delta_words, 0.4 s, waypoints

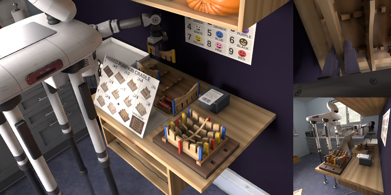R -24 867 1512, 0 100 0, -70 0 -71, 8. Base. Camera 1034, -7 62 78, 99 11 0

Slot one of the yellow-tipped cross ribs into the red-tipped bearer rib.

R right 65 down 3 near 126 ccw 19 close 8 B500500500
